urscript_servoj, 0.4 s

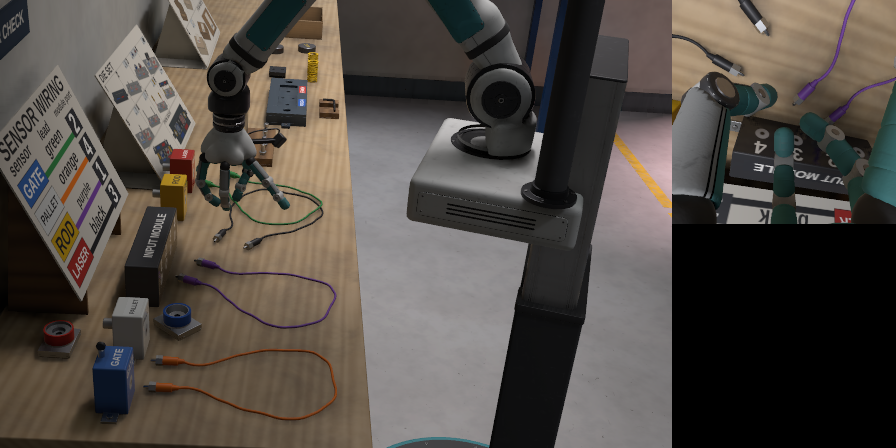R joints -11 31 113 -1 36 -58, 537 89 132, 0 -1 -100, 36 93 -1, 29, tips 0 -23 146, 113 -36 129, 13 18 146, -13 18 146, -113 -36 129. Torso joints 790. Base. Camera -67 1551 902, 23 -86 -46, -96 -29 7
servoj([-0.1859, 0.5445, 1.9700, -0.0101, 0.6304, -1.0049])
rq_move(209)
set_thumb([0.000, -0.023, 0.146])
set_index([0.113, -0.036, 0.129])
set_middle([0.013, 0.018, 0.146])
set_ring([-0.013, 0.018, 0.146])
set_little([-0.113, -0.036, 0.129])
set_torso([0.790])
set_base([0.000, 0.000, 0.0000])

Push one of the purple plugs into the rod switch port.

servoj([-0.2325, 0.6233, 1.9081, -0.0097, 0.6080, -0.9438])
rq_move(207)
set_index([0.113, -0.037, 0.129])
set_middle([0.014, 0.019, 0.146])
set_ring([-0.014, 0.019, 0.146])
set_little([-0.113, -0.037, 0.129])
